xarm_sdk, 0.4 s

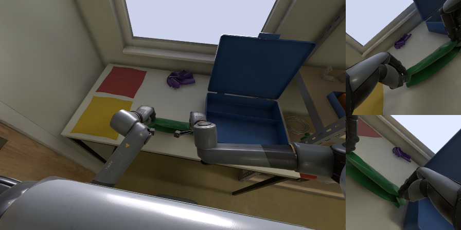R 473 -17 869, 11 6 -99, 99 7 12, 0, tips 13 41 124, 23 47 124, 6 49 125, -13 47 121. L 460 177 878, 10 -6 -99, -99 7 -10, 0, tips 17 -45 121, 25 -59 125, 6 -56 124, -13 -51 121. Base. Head 10 56. Camera 120 12 1475, 55 10 -83, 17 -99 0
right.set_servo_cartesian([473.0, -17.4, 869.2, 173.2, -3.1, 94.2])
right.set_gripper_position(0)
right.move_thumb(13.4, 40.8, 124.0)
right.move_index(23.5, 47.2, 123.8)
right.move_middle(5.6, 48.6, 125.5)
right.move_ring(-12.6, 47.4, 120.7)
left.set_servo_cartesian([459.6, 177.0, 877.9, -174.1, -2.9, -94.6])
left.set_gripper_position(0)
left.move_thumb(17.1, -44.9, 120.9)
left.move_index(24.5, -58.5, 125.1)
left.move_middle(5.6, -55.8, 124.1)
left.move_ring(-12.9, -50.5, 120.9)
base.move(0.0, 0.0, 0.0)
head.move(9.9, 56.0)

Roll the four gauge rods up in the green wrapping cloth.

right.set_servo_cartesian([486.2, -18.0, 880.6, 171.7, -2.7, 94.3])
right.move_thumb(20.6, 69.7, 111.7)
right.move_index(21.9, 33.2, 117.5)
right.move_middle(5.6, 39.5, 120.5)
right.move_ring(-13.1, 47.3, 120.7)
left.set_servo_cartesian([476.6, 176.4, 894.8, -172.7, -2.5, -94.7])
left.move_thumb(20.1, -61.5, 113.6)
left.move_index(23.5, -42.4, 118.8)
left.move_middle(5.6, -49.1, 121.0)
left.move_ring(-13.0, -50.5, 121.0)
